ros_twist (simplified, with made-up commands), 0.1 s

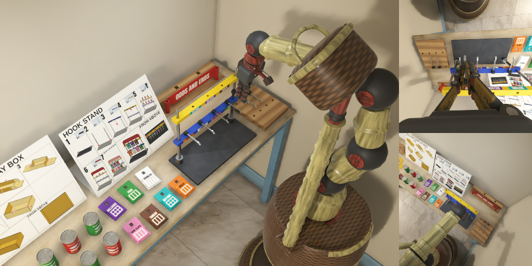R 447 68 293, 15 0 -99, -22 98 -3, 5. Base. Camera -422 840 1481, 52 -35 -78, -54 -84 1

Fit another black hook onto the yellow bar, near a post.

twist: {linear: {x: -0.036, y: 0.214, z: 0.075}, angular: {x: -0.04, y: -0.03, z: 0.00}}
gripper: {position: 0.000}
cmd_vel: {linear: {x: 0.000, y: 0.000}, angular: {z: 0.00}}
